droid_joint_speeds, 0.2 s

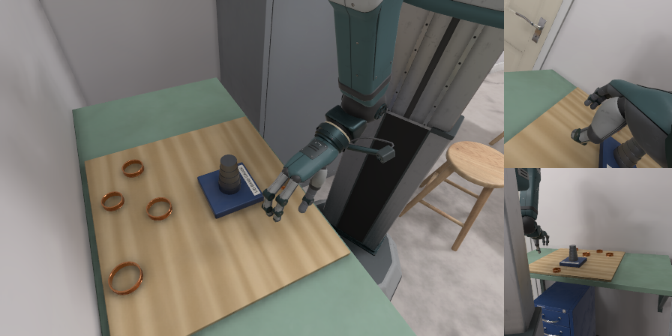R joints 11 79 126 -85 12, 465 -54 112, 41 5 -91, 87 -33 37, 56, tips 15 14 125, 21 83 126, 4 87 125. Torso joints 935. Base. Camera 762 80 560, -54 -42 -73, -63 78 2

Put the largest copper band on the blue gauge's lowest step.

[0.21, -0.25, -0.43, 0.86, 0.26, 0.34, -0.004, -0.113, 0.009, 0.000, 0.059, 0.004, 0.000, 0.028, 0.005, 0.000, 0.000, 0.000, 0.00]
